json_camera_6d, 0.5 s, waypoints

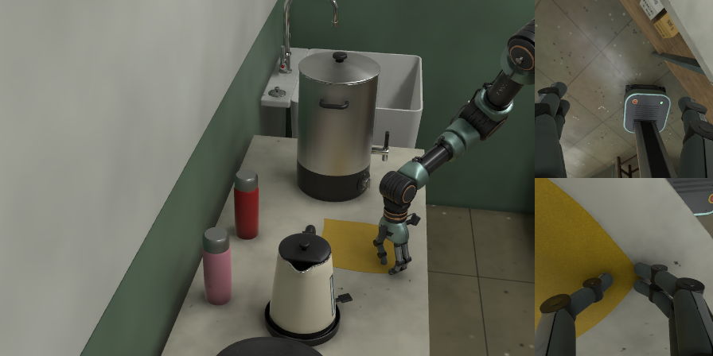R 322 227 1827, 0 86 51, 56 42 -72, 24, tips 0 -22 145, 12 20 146, -12 19 147. L 472 446 1190, 0 85 52, -57 -43 70, 126, tips 0 75 145, 12 -74 147, -12 -74 147. Camera 1161, 0 -85 -52
{"right": {"position": [0.322, 0.227, 1.827], "rotation": [0.831, -0.282, 0.479, 0.556, 0.422, -0.716], "gripper": 0.024, "thumb": [0.000, -0.022, 0.145], "index": [0.012, 0.020, 0.146], "middle": [-0.012, 0.019, 0.147]}, "left": {"position": [0.472, 0.446, 1.190], "rotation": [-0.821, 0.297, -0.487, -0.571, -0.428, 0.701], "gripper": 0.126, "thumb": [0.000, 0.075, 0.145], "index": [0.012, -0.074, 0.147], "middle": [-0.012, -0.074, 0.147]}}

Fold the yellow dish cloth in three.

{"right": {"position": [0.318, 0.227, 1.834], "rotation": [0.831, -0.284, 0.478, 0.556, 0.417, -0.719], "gripper": 0.009, "thumb": [0.000, -0.015, 0.146], "index": [0.012, 0.011, 0.146], "middle": [-0.012, 0.010, 0.147]}, "left": {"position": [0.471, 0.446, 1.191], "rotation": [-0.821, 0.297, -0.487, -0.571, -0.428, 0.701], "gripper": 0.126, "thumb": [0.000, 0.075, 0.145], "index": [0.012, -0.074, 0.147], "middle": [-0.012, -0.074, 0.147]}}
